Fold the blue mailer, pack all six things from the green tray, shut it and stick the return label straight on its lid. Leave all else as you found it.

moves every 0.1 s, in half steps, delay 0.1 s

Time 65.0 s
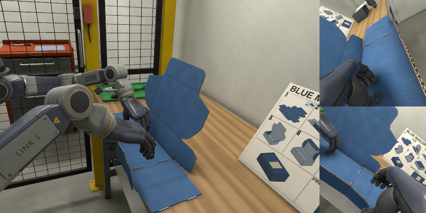C524 R485592376507599515584486552062t515508624i521585625m504585625r488586622l472588609e431567284 L480614441501600500426501568027t513473623i521432625m504430625r487428622l473426609e401589501

R506550498504508494500e489522487
R500560496506512493500
R503556497503512492500
R525534514502506495500
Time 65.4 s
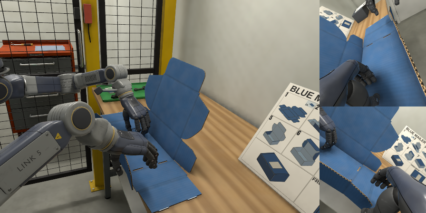C524 R487601375511598517586482548062t515508624i521585625m504585625r488586622l472588609e429572282 L480614441501600500426501568027t513473623i521432625m504430625r487428622l473426609e401589501

R548512531
R559504538503500501500e540498538
R556500541
R544500549501500508500t500501500
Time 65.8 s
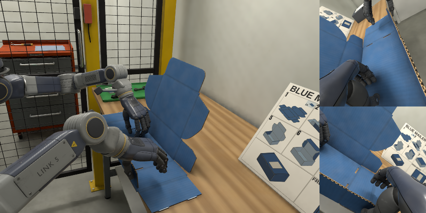C524 R495606380513597518587480546063t515507624i521585625m504585625r488586622l472588609e435575287 L480614441501600500426501568027t513473623i521433625m504430625r487428622l473426609e401589501

R531504559499498515500
R507504564500498517500t500503500
R486504565500500517500t500504500e532488552
R470506563500500517500e527486548
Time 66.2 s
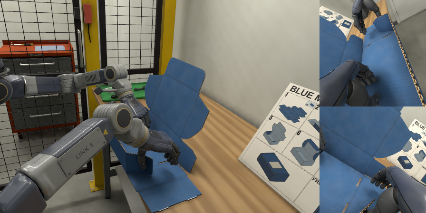C524 R502606392504598518588488547063t514507624i521585625m504585625r488586622l472588609e444574300 L480614441501600500426501568027t513473623i521433625m504430625r487428622l473426609e401590501

R462506557500500517500e524492547
R456506553498500518500t502500500e519494540
R455506545497500514500e515490535
R469504527
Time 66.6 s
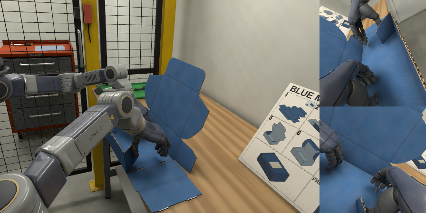C524 R493607405490598518588500547060t514510624i521585625m504585625r488586622l472588609e450571309 L480614441501600500426501568027t513473623i521433625m504430625r487428622l473426609e400589501

R489500511499500503500t502499500
Rt502498500
R503494497
R516460481496500495500t501498500
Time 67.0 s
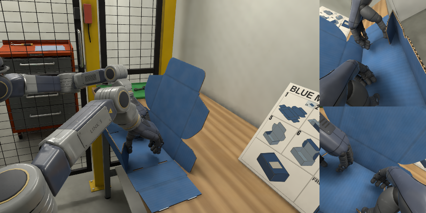C524 R489608408487598517588504547060t515510624i521585625m504585625r488586622l472588609e451570312 L480614441501600499426501568027t513473623i521432625m504430625r487428622l473426609e400589501

R531428463491500488500
R539438440491500488500t500498500e485466478
R543466422491500493500e480484463
R548486407492500495500t499500500e477498455
